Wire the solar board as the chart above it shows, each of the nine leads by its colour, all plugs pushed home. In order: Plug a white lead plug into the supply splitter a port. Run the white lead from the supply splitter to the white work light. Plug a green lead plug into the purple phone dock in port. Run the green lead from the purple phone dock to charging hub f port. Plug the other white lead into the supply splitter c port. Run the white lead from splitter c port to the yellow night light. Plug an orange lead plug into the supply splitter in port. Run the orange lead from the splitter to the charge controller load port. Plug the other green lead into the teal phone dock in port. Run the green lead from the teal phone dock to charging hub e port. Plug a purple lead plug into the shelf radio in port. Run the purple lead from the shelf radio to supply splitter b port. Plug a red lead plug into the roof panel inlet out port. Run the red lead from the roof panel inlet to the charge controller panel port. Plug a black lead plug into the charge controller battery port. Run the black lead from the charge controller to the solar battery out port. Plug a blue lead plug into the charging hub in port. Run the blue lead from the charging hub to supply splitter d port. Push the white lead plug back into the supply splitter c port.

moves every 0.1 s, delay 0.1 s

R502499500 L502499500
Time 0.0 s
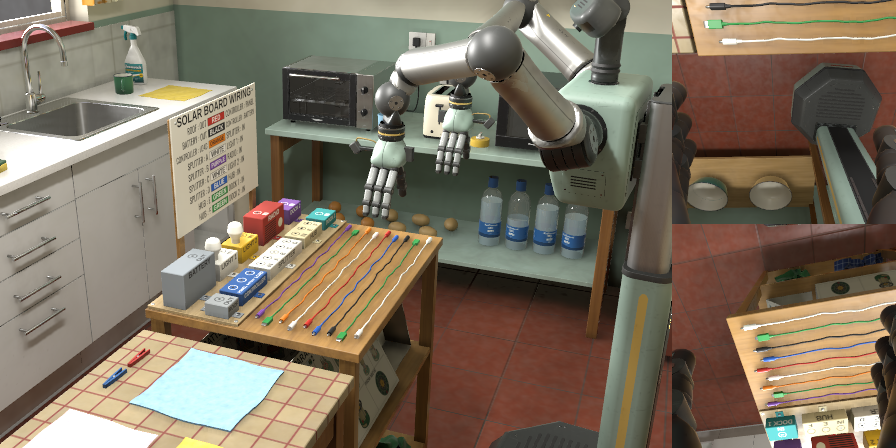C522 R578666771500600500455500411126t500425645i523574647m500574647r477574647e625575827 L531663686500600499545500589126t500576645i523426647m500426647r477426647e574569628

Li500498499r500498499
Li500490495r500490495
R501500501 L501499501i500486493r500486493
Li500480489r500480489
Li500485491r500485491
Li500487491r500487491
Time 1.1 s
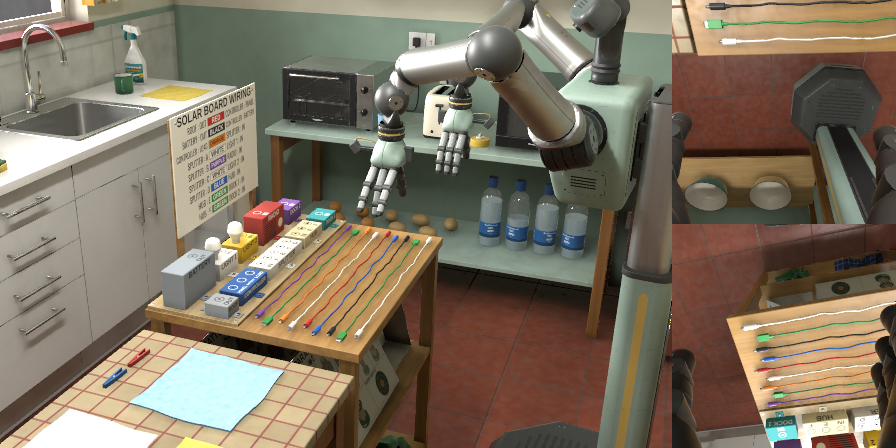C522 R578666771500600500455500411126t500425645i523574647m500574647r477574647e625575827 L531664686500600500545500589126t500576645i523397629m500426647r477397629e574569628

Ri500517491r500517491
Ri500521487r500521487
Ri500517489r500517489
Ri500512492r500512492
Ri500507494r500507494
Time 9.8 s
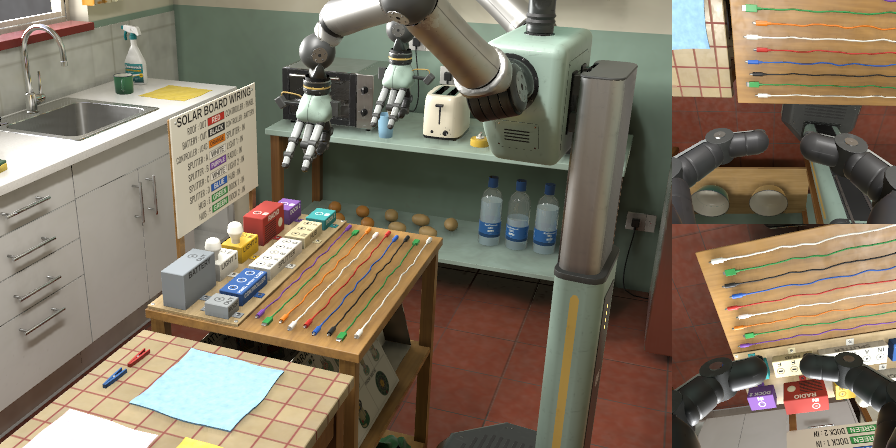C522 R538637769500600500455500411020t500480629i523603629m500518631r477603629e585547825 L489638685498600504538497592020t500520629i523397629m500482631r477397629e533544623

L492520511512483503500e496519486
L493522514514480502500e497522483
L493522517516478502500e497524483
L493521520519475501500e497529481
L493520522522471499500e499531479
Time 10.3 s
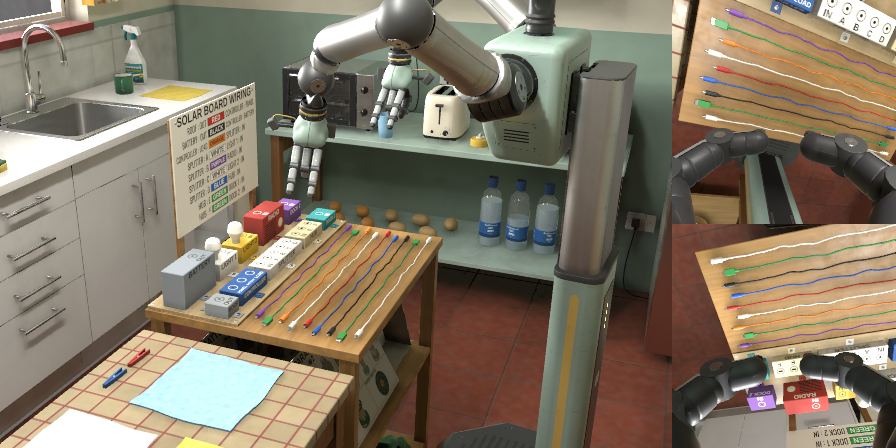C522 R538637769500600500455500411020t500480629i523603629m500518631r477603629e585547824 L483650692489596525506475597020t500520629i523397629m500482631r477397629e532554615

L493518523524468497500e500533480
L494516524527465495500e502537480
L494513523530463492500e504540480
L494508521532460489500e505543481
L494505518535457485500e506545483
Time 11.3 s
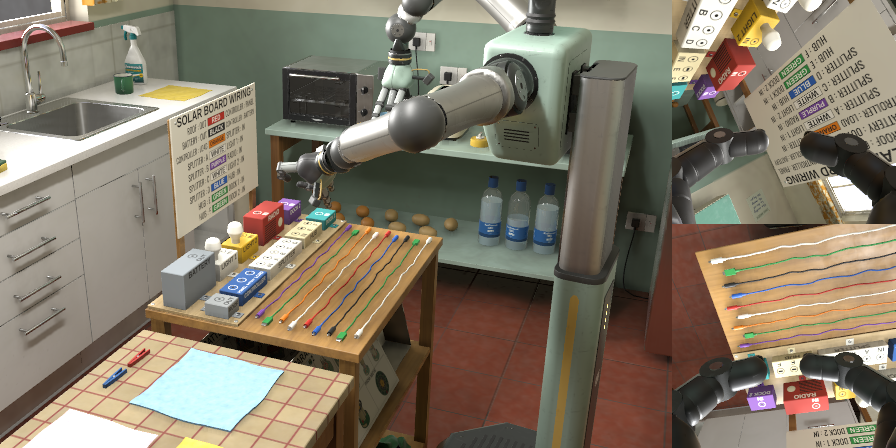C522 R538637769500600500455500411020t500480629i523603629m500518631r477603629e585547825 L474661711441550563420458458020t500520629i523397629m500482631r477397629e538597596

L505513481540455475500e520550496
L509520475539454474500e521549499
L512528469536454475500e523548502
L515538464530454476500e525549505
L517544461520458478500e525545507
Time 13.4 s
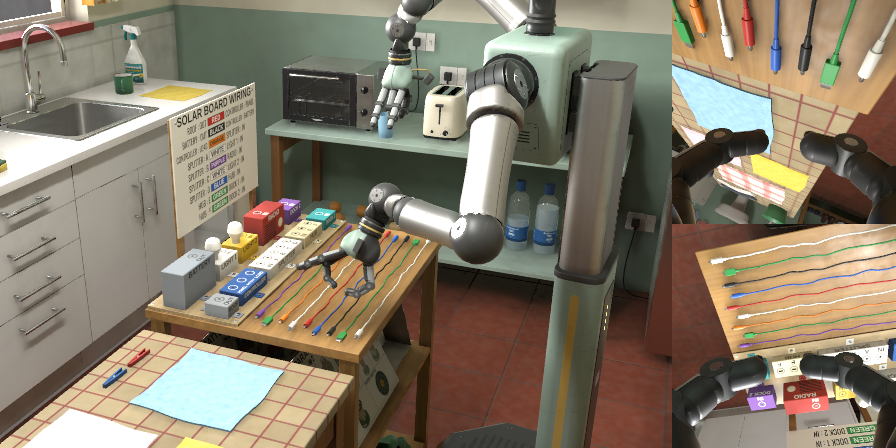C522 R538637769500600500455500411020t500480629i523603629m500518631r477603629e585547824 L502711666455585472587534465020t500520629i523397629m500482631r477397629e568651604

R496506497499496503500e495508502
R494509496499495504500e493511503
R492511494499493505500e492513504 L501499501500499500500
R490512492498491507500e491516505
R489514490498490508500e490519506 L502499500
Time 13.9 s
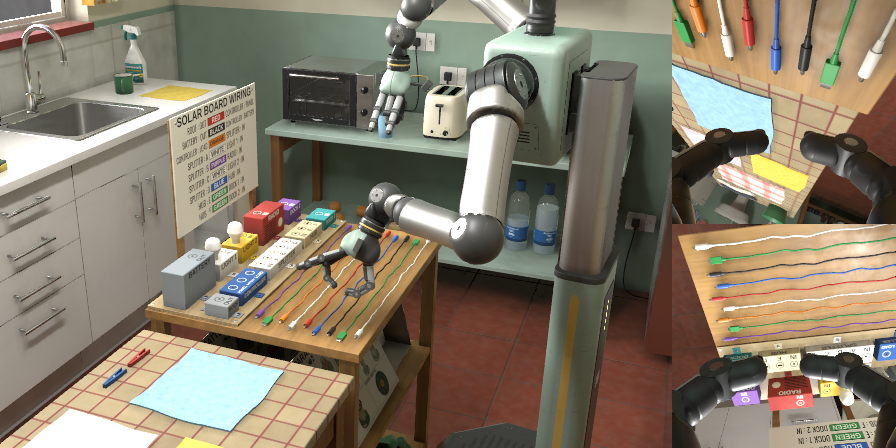C522 R534641767494600498463496407020t500480629i523603629m500518631r477603629e582551826 L502711667456585472587534465020t500520629i523397629m500482631r477397629e568652604

R488515488498490510500e489521505
R487515486497490511500e490523506
R486515484497489512500e489527506
R485515482497488513500e489530506
R485515480497488514500e490533507
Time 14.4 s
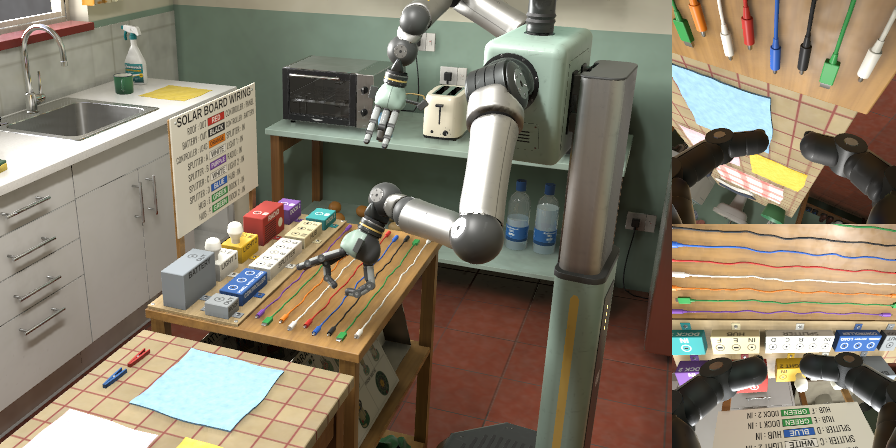C522 R526650760477597491483487402020t500480629i523603629m500518631r477603629e576563829 L502711666456585472587534466020t500520629i523397629m500482631r477397629e568651604

R484512479497489516500e490536505
R484510478497490517500e491539505
R485507478497491518500e493541505
R487505479497492519500e495542504
R487502481498494520500e496545503
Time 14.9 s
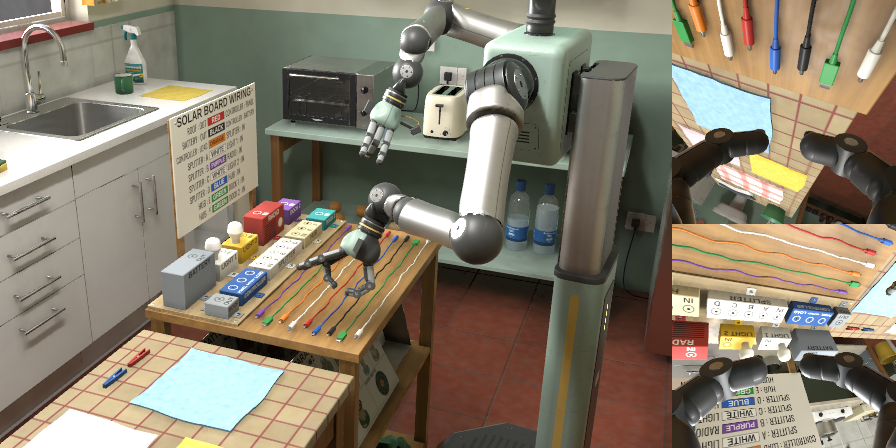C522 R516657748453586480508482402020t500480629i523603629m500518631r477603629e571583831 L502711666456585472587534466020t500520629i523397629m500482631r477397629e568651604

R488499484498497520500e500547502
R489496486497500519500e503551501
R491494489494505517500e506552501
R492495493489510513500e511553502
R492495499483515508500e517551503
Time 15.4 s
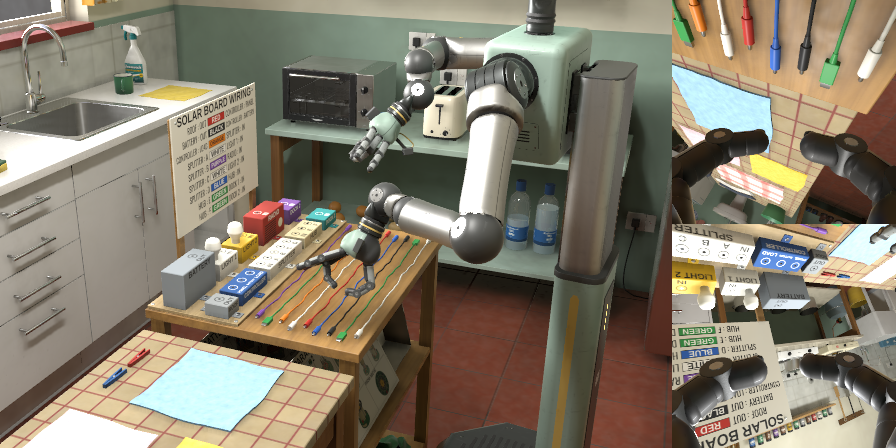C522 R508656738427564475518481403020t500480629i523603629m500518631r477603629e571609831 L502711666456585472587534466020t500520629i523397629m500482631r477397629e568651604

R492497505479518504500e522551503
R493501512478521502500e526548502
R495505520479523500500e528546501
R497510528480525499500e532542500
R500514532483525498500e532538499
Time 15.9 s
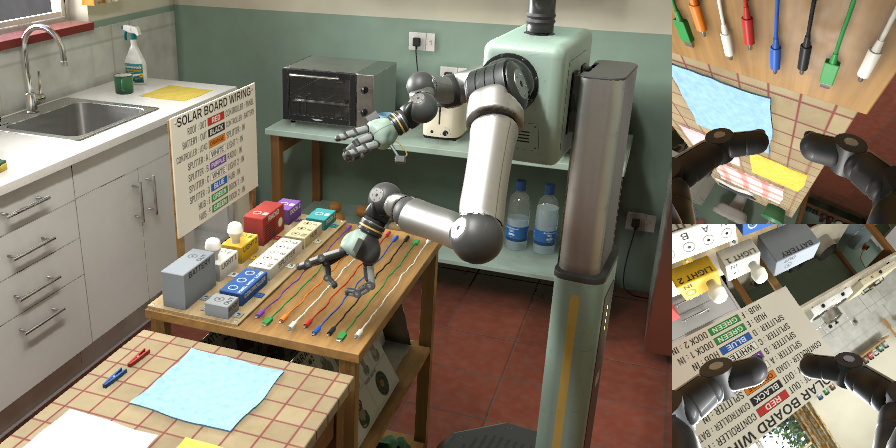C522 R503657743415551483486448415020t500480629i523603629m500518631r477603629e582636832 L502711666456585472587534466020t500520629i523397629m500482631r477397629e568651604

R505520537484526496500e534535497
R510524540485526494500e533530497
R514528541488526493500e532525497
R519531541490526492500e532523497
R525533539491525492500e532520496
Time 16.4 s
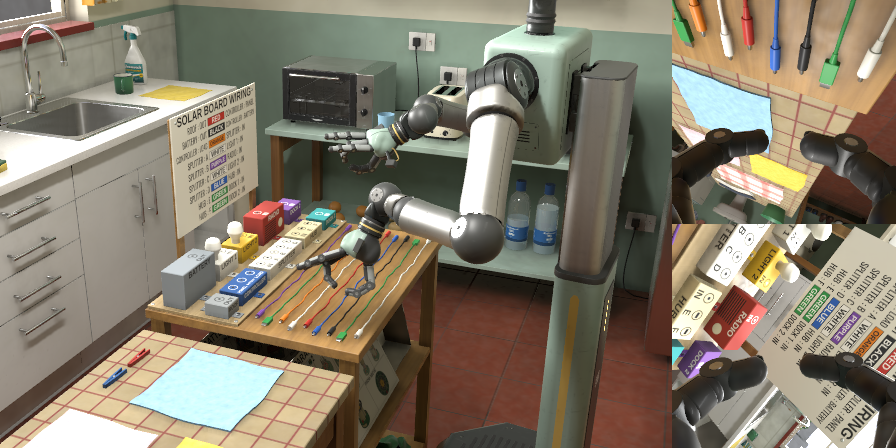C522 R506669764419557509446432450020t500480629i523603629m500518631r477603629e602656829 L502711666456585472587534466020t500520629i523397629m500482631r477397629e568651604

R529535538492524491500e531518495
R532535536494523490500e531515494
R536535533494523489500e531513493
R538533529495521489500
R539531526496519489500
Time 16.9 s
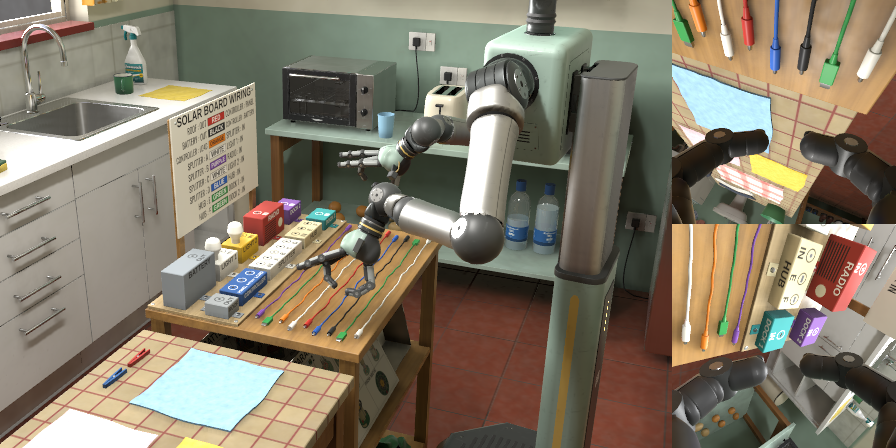C522 R522689784440574532421440491020t500480629i523603629m500518631r477603629e621666826 L502711666456585472587534466020t500520629i523397629m500482631r477397629e568651604

R539527522497517490500
R536523518498515491500
R534520515498514491500
R531518512498512492500
R527514509499510493500e513501499
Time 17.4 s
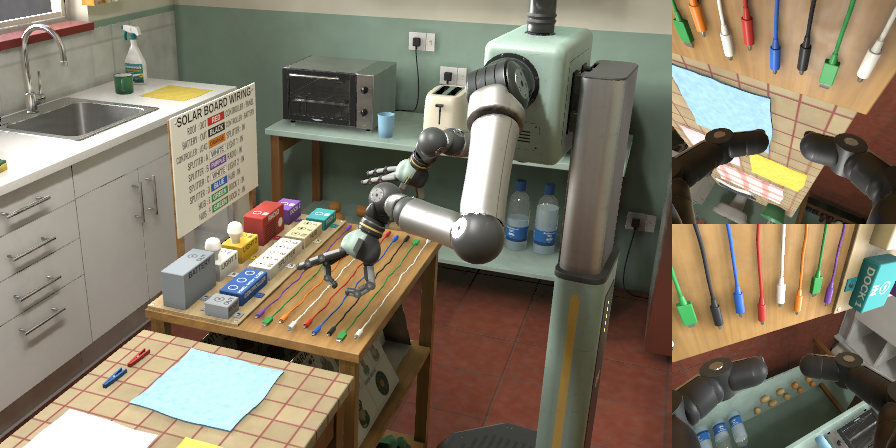C522 R543704796467585541413456521020t500480629i523603629m500518631r477603629e636671822 L502711666456585472587534466020t500520629i523397629m500482631r477397629e568651604

R523511508500508494500
R519509506500506495500
R514506504499505497500
R509503502499503498500
hold
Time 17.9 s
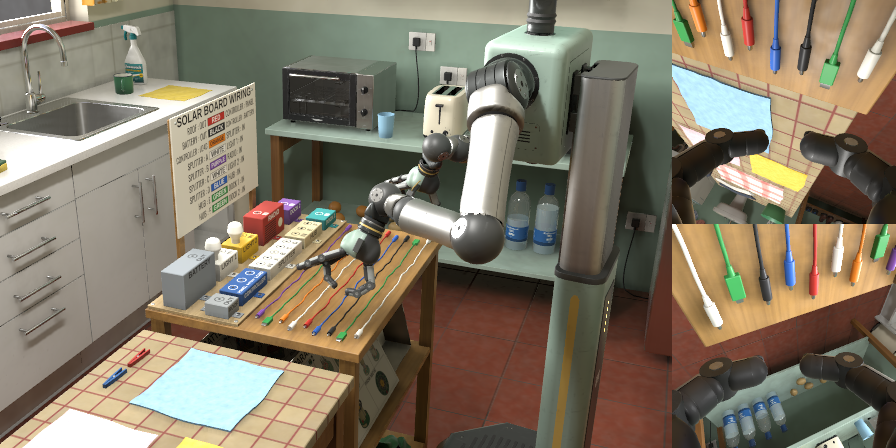C522 R554710800482588543413465534020t500480629i523603629m500518631r477603629e642671821 L502711667456585472587534466020t500520629i523397629m500482631r477397629e568652604

hold
R501500500
hold
R502500500 L502500500
R510508501502500497500 L511507502498500498500
R521518503505500494500 L523516503495499495500
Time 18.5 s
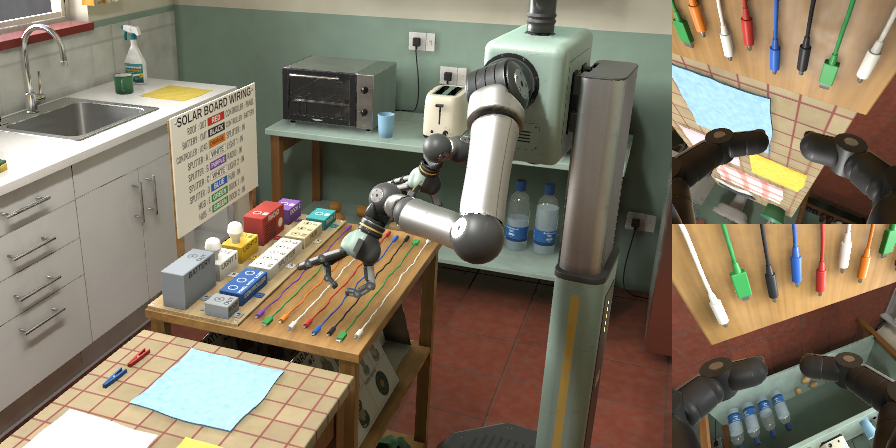C522 R556711800483588544413466535020t500480629i523603629m500518631r477603629e643671821 L503711667456585472588534466020t500520629i523397629m500482631r477397629e568651604

R526525503506501493500 L527522504493498494500
R525527503505502492500 L526526504493498495500
R522529502504503491500 L523529504495500496500
R520530501503503491500 L519531503496501497500
R513520500502502494500 L512522502
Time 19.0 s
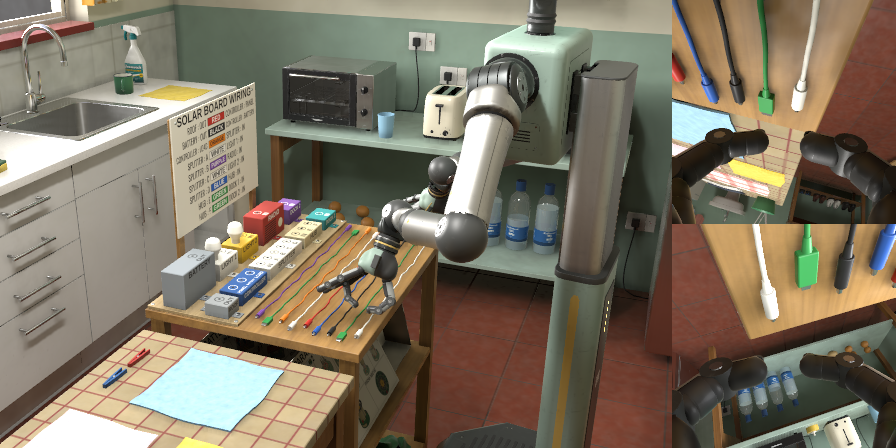C522 R568726802498585552409476535020t500480629i523603629m500518631r477603629e644670823 L516725668464585461591522464020t500520629i523397629m500482631r477397629e561652607

R505507500
L502501500500500500500
L502499500
hold
L500499500
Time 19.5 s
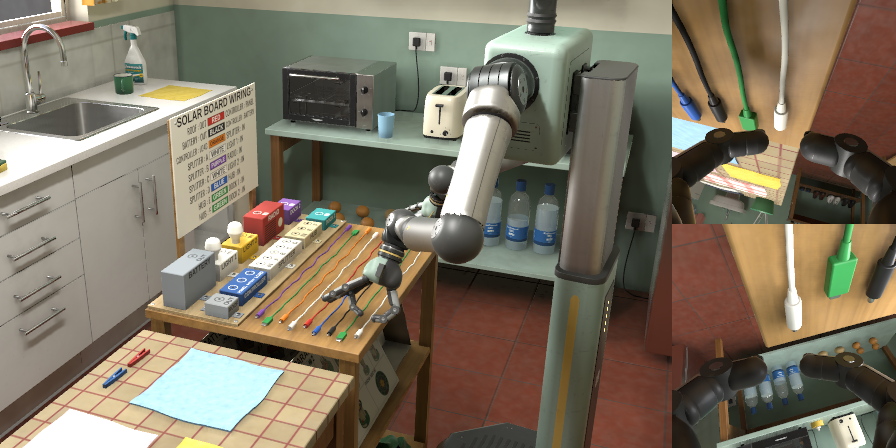C522 R571730802502585553409479536020t500480629i523603629m500518631r477603629e644670822 L518729668464584460591521463020t500520629i523397629m500482631r477397629e559653609

R493505498500499500500 L494504495498498501500
R483512496500498500500 L487509490495497502500
R484516497500498500500 L488513491495497502500
R493516498 L495515496
R500512499 L501513500
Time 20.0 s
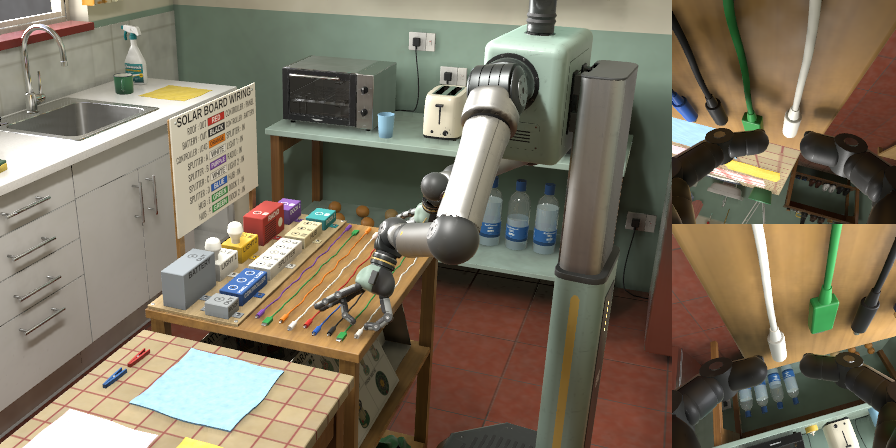C522 R565735801501584554408480534020t500480629i523603629m500518631r477603629e639672820 L513734665464581454592521466020t500520629i523397629m500482631r477397629e558655611

R503508500 L502508501
R502505500 L501504500
Rt500500501
Rt500499502 Lt500502502
hold
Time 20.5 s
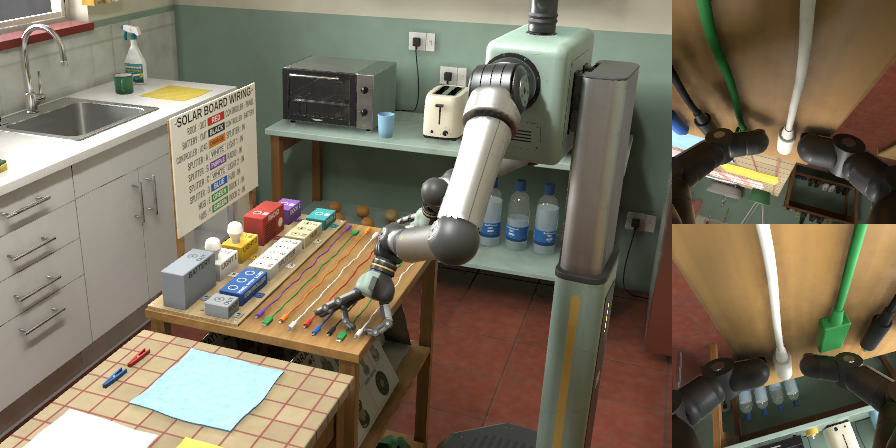C522 R566738801501585553408480534019t500481627i523603629m500518631r477603629e638672820 L513737665464581454592521466018t500518627i523397629m500482631r477397629e558656612

Rt500498503 Lt500503503
R500502501
R501503502m500499500 L500502500t500502503m500501500
Rt500503502m500495500 Lt500497502m500505500
hold
Rt500503502m500495500 Lt500497502m500505500
Rt500502502m500495500 Lt500498502m500505500
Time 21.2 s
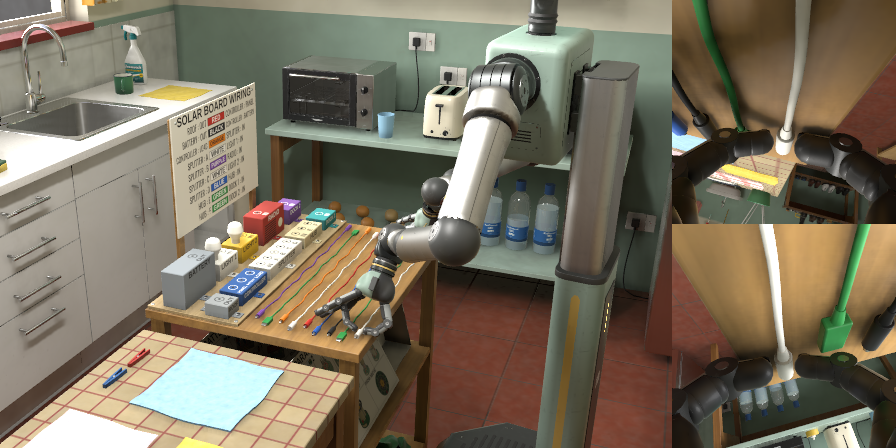C522 R566738801501585553408480534012t500484627i523603629m500514631r477603629e639672820 L513737665465581454592520466012t500515627i523397629m500486631r477397629e558656612

Rt500502502m500495500 Lt500498502m500505500
Rm500495500 Lt500498502m500505500
Rt500497501m500499499 Lt500502501i500501501m500502499r500501501
Rt500499500i500497502m500496497r500497502 Lt500500499i500505504m500504497r500505504
Ri500494505r500494505 Li500506505r500506505
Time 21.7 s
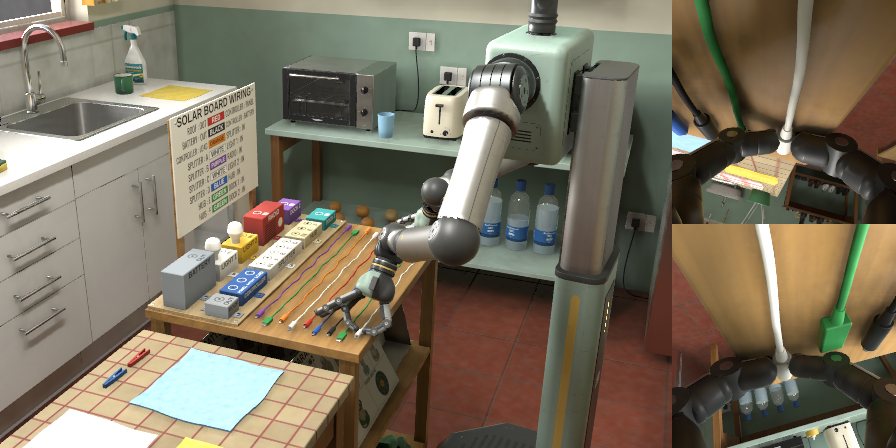C522 R566738801501585553408480534007t500486627i523603629m500511631r477603629e639672820 L513737665464581454592521466007t500514628i523397629m500490631r477397629e558656612

Rt500501501i500494505m500495498r500494505 Lt500498500i500506505m500505497r500506505
Ri500494505r500494505 Li500506505r500506505
Ri500494505r500494505 Li500506505r500506505
R501501501i500494505m500496498r500493505 L500500500i500507505m500505498r500507505
R501499501i500494505r500493504 L500499500
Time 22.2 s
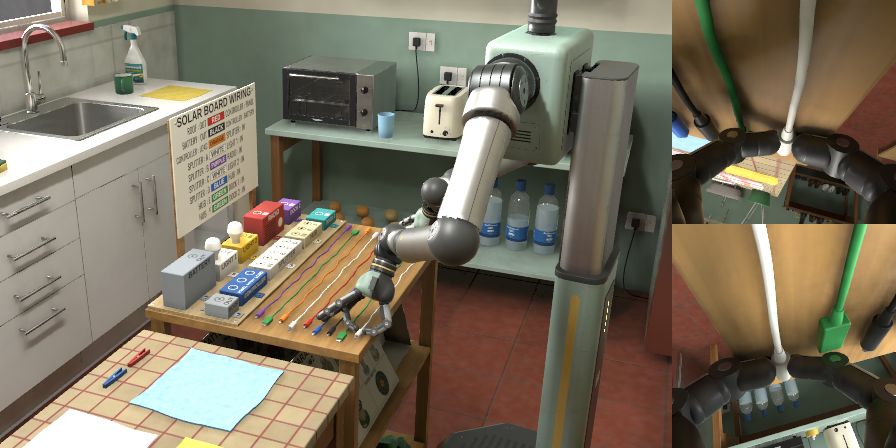C522 R566738801500585553408479534006t500486627i523597634m500510630r477594636e639672820 L513737665464581454592521466007t500514627i523406636m500490630r477406636e558656612

R501498501 L500498500
R501497501t500503499i500496503m500496498r500495503 L500496499i500503502r500502501
R501496501r500496502 L500495499i500503502r500502501
R502495501 L501494499i500502501m500503499
R502493500m500498499r500499501 L501492500i500500499
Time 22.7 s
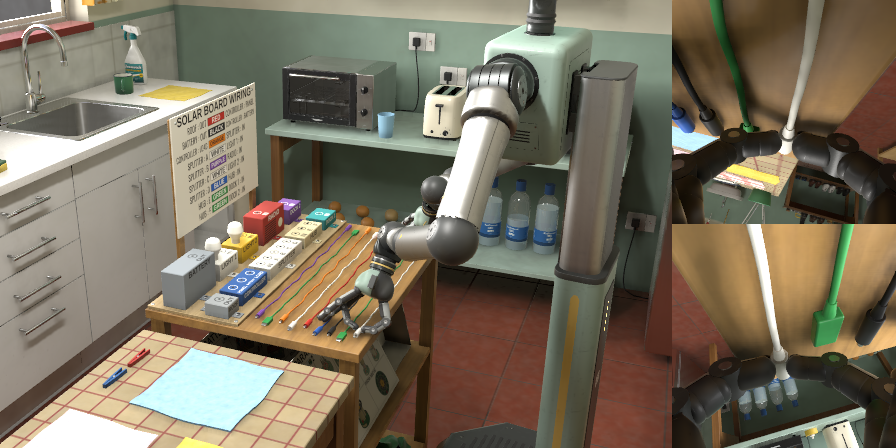C522 R565736802500585553408479534006t500485628i523592638m500509630r477585641e639672820 L513735665464581454592521466006t500515628i523411640m500491630r477412640e557656611

R501490500t500502499i500502498r500503499 L501490500i500499499r500498499
R501487500i500504497r500504498 L501487500m500504498
R501485501r500504498 L501485500
R501490501 L501490499
Li500499499r500499499
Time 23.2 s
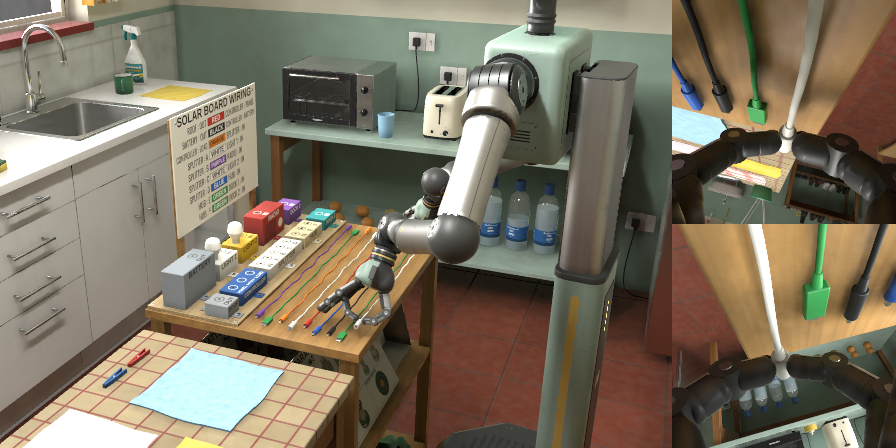C522 R565730802500585553408479534006t500486628i523592638m500509630r477589639e640672820 L513729665464581454592521466006t500514628i523410639m500491631r477410639e558654610

Rt500502499i500503497m500498500r500501499 L501499500
hold
hold
hold
R495494495498501505500 L498495502503498503500
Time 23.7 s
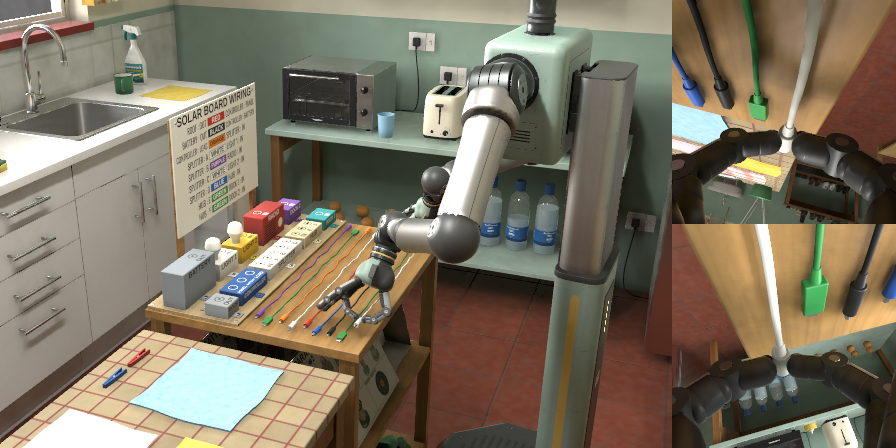C522 R566730802501585553408479534006t500486628i523591639m500510631r477590638e640672820 L513729665464581454592521466006t500514628i523410638m500491631r477409638e558654610

R488489491496502509500t500504498m500494497r500499500 L495490504507495506500t500497499i500500501m500506497r500501500
R483487488495503512500t500506497i500502498m500491495r500496503 L493488506510493508500t500495498i500504503m500509495r500505503
R479486486494504514500i500501500r500493504 L491488507511492509500t500494497i500507504r500507504
R476487485494504515500i500499500r500493504 L490488508512492510500i500506503m500510495
R473488484493503515500t500506496m500490495 L489488508513492510500i500506503r500507504
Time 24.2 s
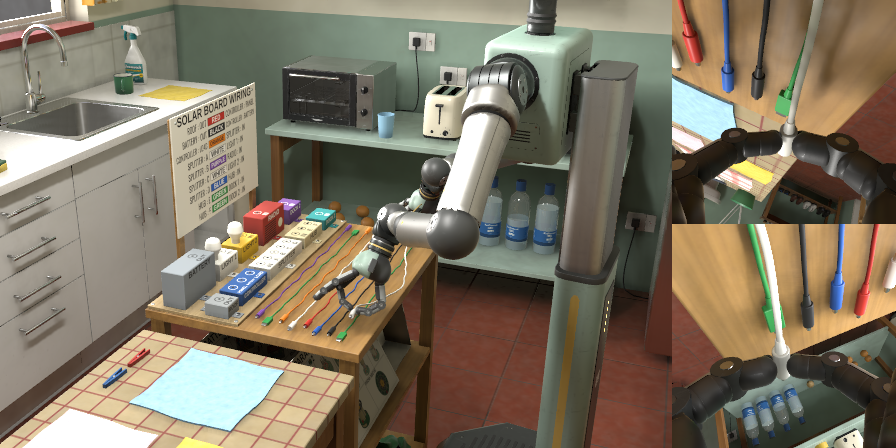C522 R556724796486587546416465541005t500486628i523590639m500510631r477586641e638671821 L509724668458583463591537481006t500514629i523414641m500491631r477414641e557651607

R472489485492503514500i500498501r500495503 L488489508513492509500i500506503r500506503
R471490484492504514500i500494504r500495502 L488490507512492509500t500493496i500506503r500505503
R469490484492504515500 L488489508513492509500
R469491485492503514500 L487489509513492508500
R469492484491503513500i500499500r500499501 L487490508514491508500
